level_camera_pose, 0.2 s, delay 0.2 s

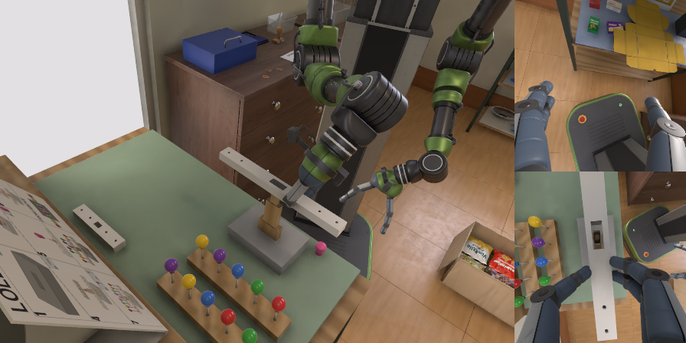R 129 476 490, -18 96 22, 65 -5 76, 24, tips 0 -20 144, 12 21 146, -12 21 146. L 403 750 721, -45 83 -32, -76 -16 63, 126, tips 0 75 145, 12 -74 147, -12 -74 147. Base. Camera 1455, 7 65 76, 99 -10 0
R532619372482596522565495576024t500500500i500500500m500500500 L601687430455583468424484563126t500500500i500500500m500500500 B500500500

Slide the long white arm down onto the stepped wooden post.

R532622372481596522565495576009t500523490i500479491m500479492
